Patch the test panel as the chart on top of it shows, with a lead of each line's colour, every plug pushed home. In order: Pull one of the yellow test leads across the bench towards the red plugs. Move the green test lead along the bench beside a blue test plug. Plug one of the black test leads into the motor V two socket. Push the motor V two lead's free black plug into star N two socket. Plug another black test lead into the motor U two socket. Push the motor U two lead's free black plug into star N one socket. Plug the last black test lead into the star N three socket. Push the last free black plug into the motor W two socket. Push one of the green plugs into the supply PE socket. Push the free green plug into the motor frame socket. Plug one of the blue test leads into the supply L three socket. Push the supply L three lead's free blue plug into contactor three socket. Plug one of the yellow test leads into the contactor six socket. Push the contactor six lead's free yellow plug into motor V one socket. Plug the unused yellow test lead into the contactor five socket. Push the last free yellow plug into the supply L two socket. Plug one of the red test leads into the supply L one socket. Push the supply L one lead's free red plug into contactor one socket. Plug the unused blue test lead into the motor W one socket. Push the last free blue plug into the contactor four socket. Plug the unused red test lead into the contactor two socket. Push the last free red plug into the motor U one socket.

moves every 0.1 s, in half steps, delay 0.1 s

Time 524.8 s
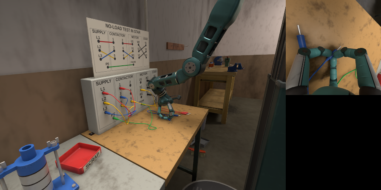C516 R538594437513585449427474437008t500486637i508504633m487507637e562515414

R504474486m506497496
R508478473
R511484461t500505497
R512488455
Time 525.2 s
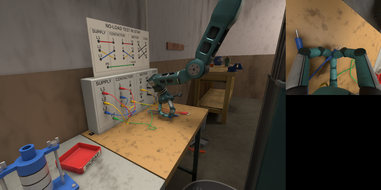C516 R539589433513585449427474437007t500487637i507504633m487507637e565517411

R512492455
R509492463500500502500
R505488478505498509500
R503482492514496518500
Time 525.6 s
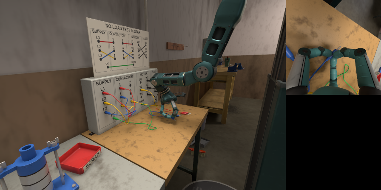C516 R541587425511586451428473437007t500487637i507504633m487507637e573520403

R502468502524498530500
R501454506531504541500
R500446512529524542500i498499499m507496495
R497448520523544539500t500506496m508495495
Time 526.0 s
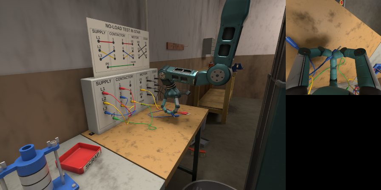C516 R540580426491594466433469433007t500487637i507504633m487507637e583522395

R493458525511556534500m508495494
R493468525504562531500
R493476525496564530500i500500501m507496495
R493480523492564529500t500505497i501501502m506496496
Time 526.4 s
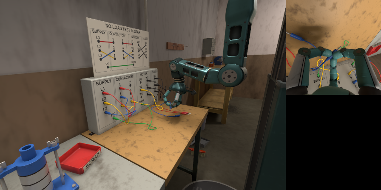C516 R538572431459590484420456460006t500487637i506503632m487507637e592523387

R493484521488562527500
R493486519484562526500
R493488519480562526500m506496495
R491490521478562525500
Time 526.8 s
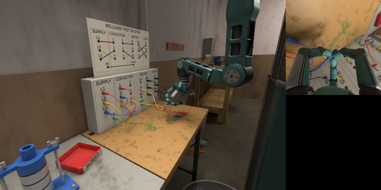C516 R536568436438579499421438502007t500487637i506504633m487507637e594522383

R491492519475560523500
R491492519473560522500
R491492519469558522500
R491494519466558524500
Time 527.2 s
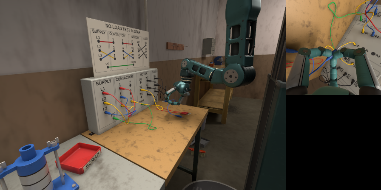C516 R534566441429569515443431544007t500487637i506504633m487507637e593522381

R491494521463556521500
R489494521461554521500
R487492524459552521500
R487494524455550518500i499500500m507495494
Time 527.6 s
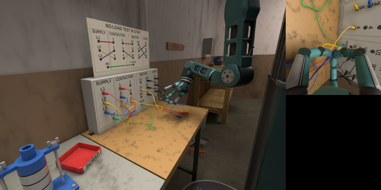C516 R532565445427563527478441578007t500487637i506504633m487507637e592522381

R484494528451546518500t500506496m508495494
R479494533449544515500i498499499
R472496541446540511500
R467498546445534507500m508495493
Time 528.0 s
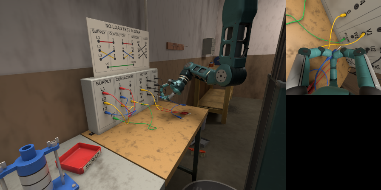C516 R528563451429565528512472595007t500487637i506504633m487507637e589523387

R464504543453518502500
R467506536468504498500
R479504521482498496500i501501501m507495494
R491502507494500497500t500505496i502501502m506496495
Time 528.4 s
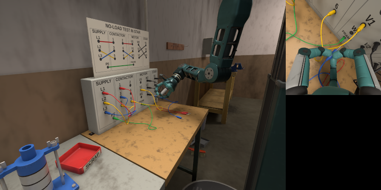C516 R521564459432571516523500597006t500487637i506503632m487507637e585522403

Rm506496495
Rm506495495
Rt500505497m506495495
hold
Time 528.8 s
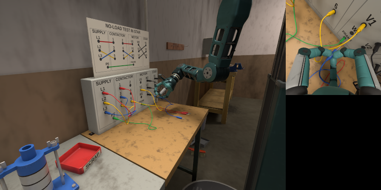C516 R521564459432572515523501597007t500487637i507504633m487507637e584521405

hold
R500502500
R502512500e500512500
R502524498e500526500
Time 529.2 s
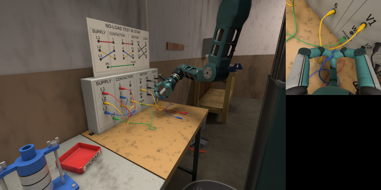C516 R521565460432572516523501597007t500487637i507504634m487507637e584521405

R500530500e500534500
R498522500e500526500
hold
hold
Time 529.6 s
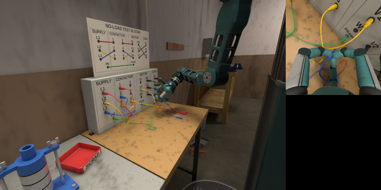C516 R521570460432572516523501597007t500487637i507504634m487507637e584527405

hold
hold
hold
R484502512
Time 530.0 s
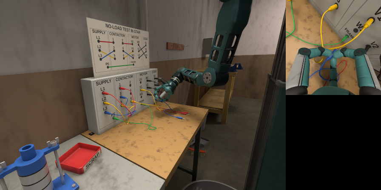C516 R521570459432572516523501597007t500487637i507504634m487507637e584527405

R466502526
R457500532
R457500530i499499500m507496496
R460500529
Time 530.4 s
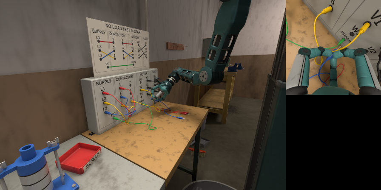C516 R514570464432572515523501597007t500487637i507504634m487507637e581526410

R460500529
R459500531
R462500529
R475498519
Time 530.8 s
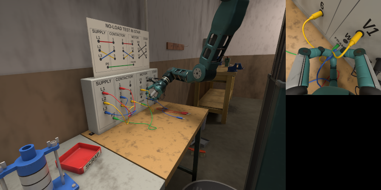C516 R506570471432572516523501597007t500487637i507504634m488507638e577523418

R491498507
hold
hold
R500500500
